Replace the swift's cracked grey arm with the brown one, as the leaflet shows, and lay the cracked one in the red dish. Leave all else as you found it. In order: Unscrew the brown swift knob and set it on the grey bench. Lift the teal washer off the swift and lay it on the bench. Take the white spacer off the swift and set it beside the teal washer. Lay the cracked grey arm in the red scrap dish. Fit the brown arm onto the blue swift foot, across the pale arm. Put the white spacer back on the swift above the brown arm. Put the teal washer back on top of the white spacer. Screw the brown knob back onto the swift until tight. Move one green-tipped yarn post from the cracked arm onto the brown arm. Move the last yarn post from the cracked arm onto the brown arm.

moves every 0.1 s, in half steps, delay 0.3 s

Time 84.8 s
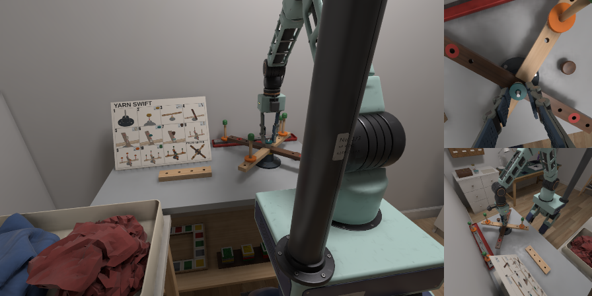C526 R549592464500600500599500514033e553469395

hold
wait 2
R499500502500500500515
hold
hold
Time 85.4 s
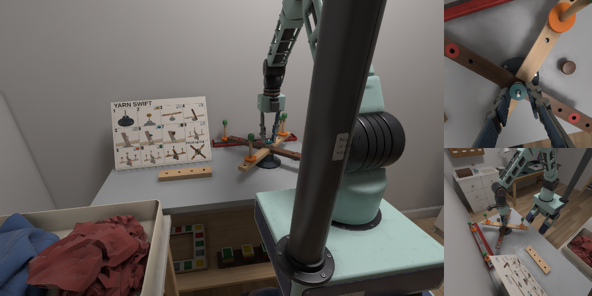C526 R549592464500600500599500514033e553469395

hold
R500496500
R501488498
R503476499500496500500
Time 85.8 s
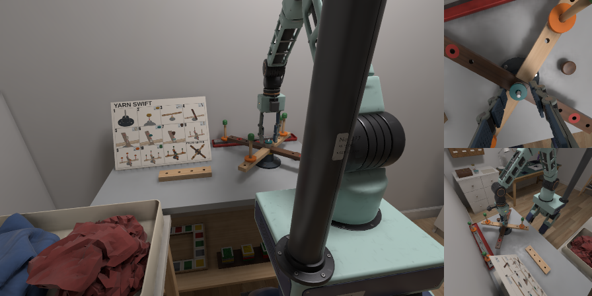C526 R548592464500600500599500514048e553469395

R504460500500488500500
R510452502500472500500
R522458500500450500500
R533474502500432500500
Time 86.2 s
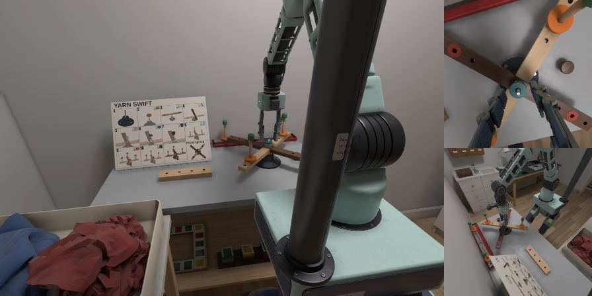C526 R549588464500600500599500516048e554467392

R542496503500424500500
R550518504500422500503
R558536505498422499500
R566548508498422499500
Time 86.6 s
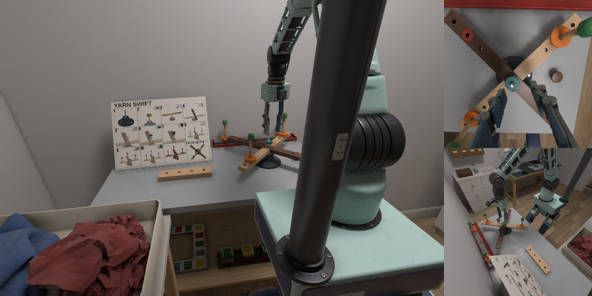C526 R554580464500600500584500554048e559465390

R569550511500422500500
R570550512500422500500
R564548511502428501500
R553546507502440501500
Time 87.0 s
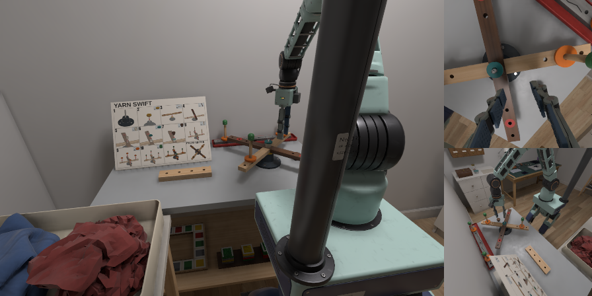C526 R567588466500600499540500592051e568469395

R536536505500460500500
R518528503500478500500
R506522500
R503516499
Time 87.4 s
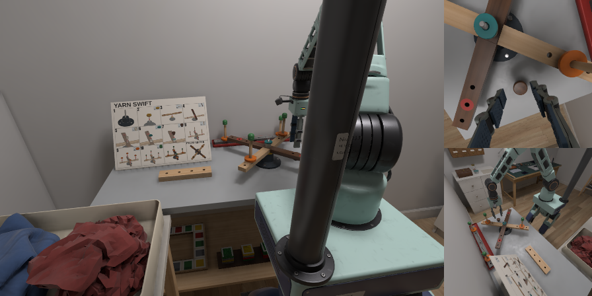C526 R580599468500600500492500600051e578474401

R500508500
hold
hold
R498510499
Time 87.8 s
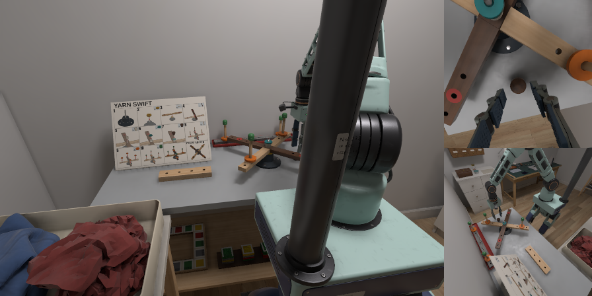C526 R582603468500600500486500599051e579476402

R498522499
R500532500
R500534500
R500532500
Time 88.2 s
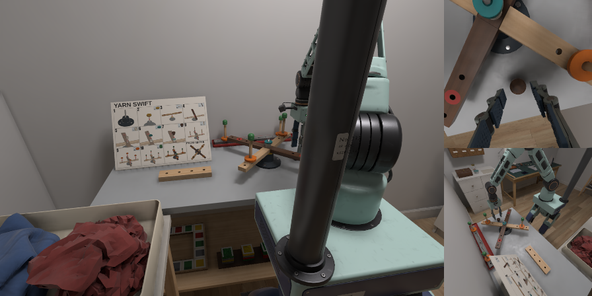C526 R581604468500600500486500599051e579477403

R501524498501502498475
R501514498
R500504500500500500500
hold
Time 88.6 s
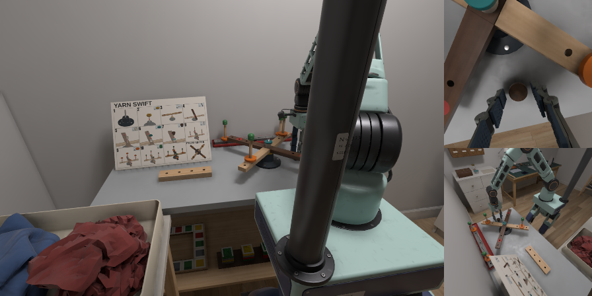C526 R581611468500600500486500599051e579480406

hold
hold
hold
R500500500500498500490
